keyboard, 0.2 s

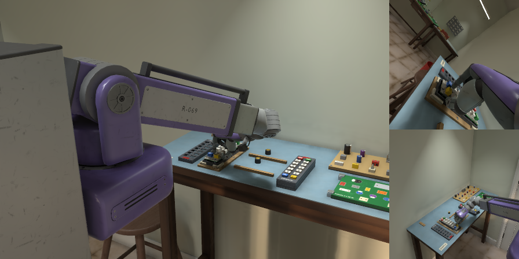R 66 515 1201, -18 90 39, -76 -38 53, 8, tips 15 28 122, 15 68 123, 6 35 83, -9 31 76, -18 31 67. Base. Camera 559, -1 34 94, 100 3 0

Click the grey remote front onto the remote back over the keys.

> index 0 -1 0 middle 0 0 1 ring 0 0 1 little 1 1 1
